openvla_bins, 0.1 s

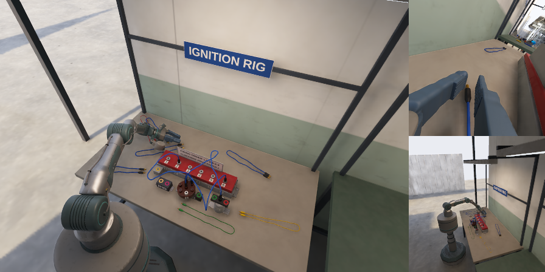R -176 32 1537, 92 31 24, -2 66 -75, 20. Base. Camera 1179, 2 -70 -71

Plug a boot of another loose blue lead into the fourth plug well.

127 133 131 128 127 126 69 128 128 128
